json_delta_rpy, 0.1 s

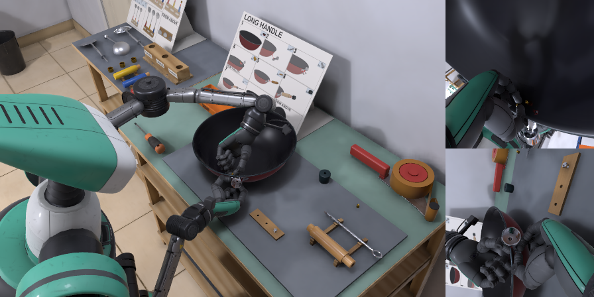R 500 129 81, 44 90 8, 76 -32 -57, 0, tips 18 36 107, 20 55 109, 7 45 62, -11 43 56, -22 42 51. L 499 129 85, -51 -77 -37, 46 -61 64, 0, tips 18 -36 106, 19 -54 108, 6 -44 71, -10 -40 64, -21 -39 57. Base. Camera 298 -659 952, 17 71 -68, 95 -30 -8

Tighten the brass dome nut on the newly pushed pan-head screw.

{"left": {"position": {"x": 0.4, "y": 0.1, "z": -0.4}, "rotation": {"roll": -1.9, "pitch": -3.1, "yaw": -1.4}, "thumb": {"thumb_x": -0.5, "thumb_y": 2.3, "thumb_z": 1.4}, "index": {"index_x": -0.1, "index_y": -1.9, "index_z": 2.2}, "middle": {"middle_x": 0.0, "middle_y": 0.0, "middle_z": -1.1}, "ring": {"ring_x": 0.0, "ring_y": 0.0, "ring_z": -1.0}}}
